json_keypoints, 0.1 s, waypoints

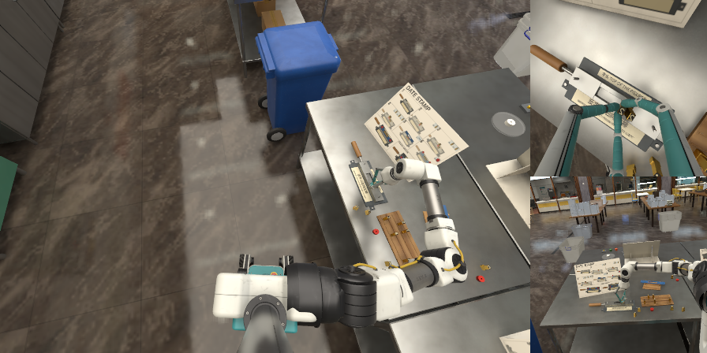R 537 -540 902, 24 2 -97, -94 -25 -23, 7, tips 0 -4 198, 12 5 199, -12 5 199. Base. Camera 36 -9 1998, 42 2 -91, 4 -100 -1
{"arm": {"points": [509.2, -542.2, 1018.2, 550.2, -536.8, 904.7, 524.8, -543.6, 898.5], "thumb": [0.0, -4.0, 198.4], "index": [12.1, 5.1, 198.9], "middle": [-11.7, 4.8, 198.6]}, "base": [0.0, 0.0, 0.000]}

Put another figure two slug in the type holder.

{"arm": {"points": [519.4, -540.0, 1016.4, 548.3, -537.8, 899.5, 529.2, -542.9, 896.4], "thumb": [0.0, -2.7, 197.9], "index": [-1.1, 2.8, 195.1], "middle": [1.2, 3.0, 195.1]}, "base": [-0.1, 0.1, 0.000]}
